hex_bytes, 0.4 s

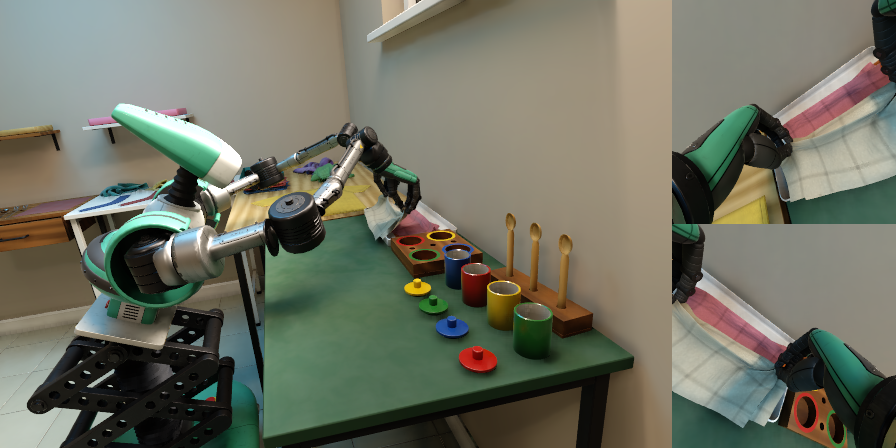R 151 321 1044, 0 100 0, 99 0 17, 0, tips 16 45 122, 22 53 125, 4 53 125, -13 49 122, -27 51 110. L 126 323 1226, 0 100 0, -99 0 -16, 0, tips 16 -43 123, 22 -55 125, 4 -53 124, -13 -51 122, -28 -52 109. Base. Camera 1189, -4 31 95, 99 11 0

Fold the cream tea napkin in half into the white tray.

80996A8D3800800800FFF80880E7F97F57F17F87FB7F47FC8008008008057F48007FF6938CE800800800FFF800800800800800800800800800800800800800800800800800800
